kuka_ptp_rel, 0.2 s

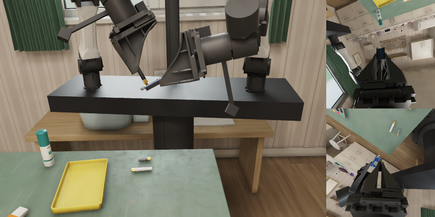R joints 34 24 63 69 70 -82, 439 -27 244, 13 50 -86, -84 -40 -36, 7. L joints 15 14 107 5 21 -44, 445 46 217, 4 -98 -22, 99 1 16, 25. Camera 1003 135 410, -90 -16 -41, -16 99 -4

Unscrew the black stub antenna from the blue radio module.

R: PTP_REL {A1 -0.03, A2 -2.65, A3 4.77, A4 -1.84, A5 -0.05, A6 -17.76}
R: GRIP(4.8)
L: PTP_REL {A1 0.04, A2 0.00, A3 0.00, A4 0.08, A5 0.01, A6 -0.03}
L: GRIP(22.6)
